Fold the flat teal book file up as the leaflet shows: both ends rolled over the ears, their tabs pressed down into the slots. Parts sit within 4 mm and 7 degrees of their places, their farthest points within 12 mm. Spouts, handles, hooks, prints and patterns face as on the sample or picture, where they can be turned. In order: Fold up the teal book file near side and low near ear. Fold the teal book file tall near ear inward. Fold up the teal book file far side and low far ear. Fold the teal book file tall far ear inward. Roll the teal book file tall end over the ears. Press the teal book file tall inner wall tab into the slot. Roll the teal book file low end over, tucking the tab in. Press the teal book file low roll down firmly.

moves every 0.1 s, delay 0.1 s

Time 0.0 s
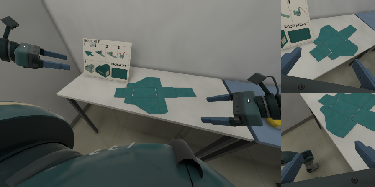C545 R561576304437566541558504582110e613587227 L421548346571551548558496419110e375567261 E520545

hold
R500497500 L500497500
R500490500e500491500 L500490500e500491500
R500482500e500482500 L500482500e500482500
R500476500e500477501 L500476500e500477501
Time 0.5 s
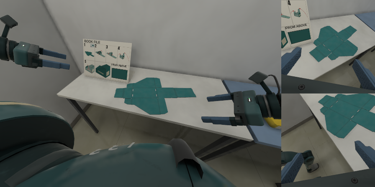C545 R561575304437566541558504582110e614587227 L421547346571551549558496419110e375567261 E520545

R500475500e501476502 L500475500e499476501
R500476500e501477501 L500476500e500477501
R500483500e499480498 L500482500e501480498
R500491500e498487496 L500491500e501488497
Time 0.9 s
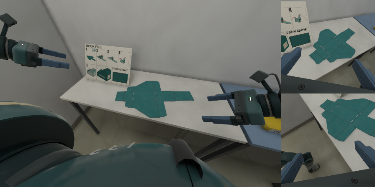C545 R561575304437567541558504582110e614587227 L421547346571551549558496419110e375567262 E520545

hold
hold
hold
hold
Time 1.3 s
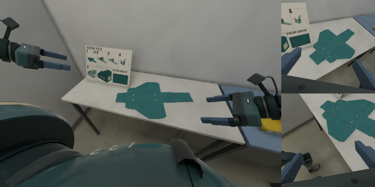C545 R561576304437566541558504582110e613587227 L421549346571551548558496419110e375568261 E520545

hold
B504498506
B513494518
B525490534
B536486548
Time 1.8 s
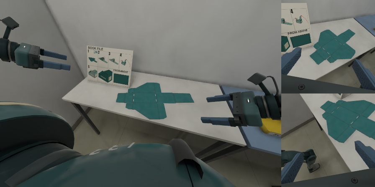C545 R561576304437566541558504582110e615587230 L421548346571551549558496419110e376568261 E520545

B545483560
B550482568
B554481574
B556480576
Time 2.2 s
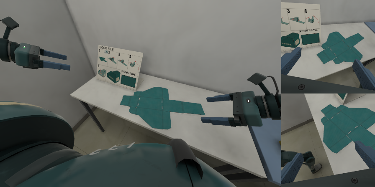C545 R561576304437566541558504582110e615587233 L421548346571551549559496419110e376568260 E520545

B554480573
B549482566
B542485557
B533488546
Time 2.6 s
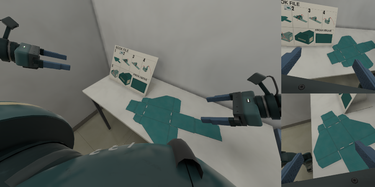C545 R561576304437566541558505582110e614587231 L421548346571551549559496419110e376568260 E520545

B522491531
B510496515
hold
hold
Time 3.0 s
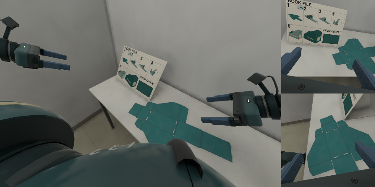C545 R561576304437566540558505582110e613587227 L421548346571551548558496419110e375568261 E520545

hold
hold
hold
hold
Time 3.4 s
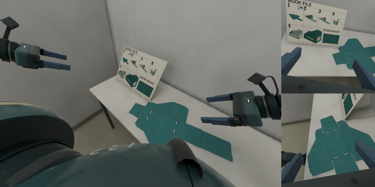C545 R561576304437566541558504582110e613587227 L421548346571551548558496419110e375568261 E520545

hold
E488500
E463501
E436501
E423502
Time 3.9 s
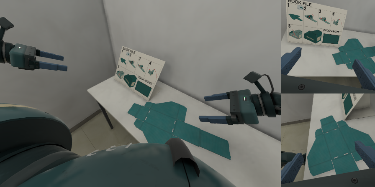C545 R555576308434566536551504586110e613587235 L413548340567551554564496424110e373568252 E516545

E434501
hold
hold
hold
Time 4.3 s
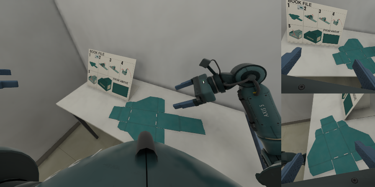C545 R534576320427566518528504596110e608587264 L388548314551551569582496443110e372567219 E501546

hold
hold
hold
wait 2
Le502509508
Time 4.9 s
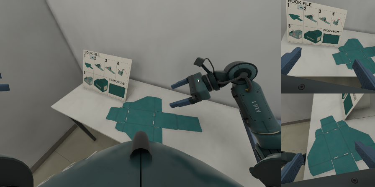C545 R533576321427566517527504596110e608587266 L387548313550551570582496444110e372567218 E500546

Le503514514
Le504516516
Le504514516
Le505515517
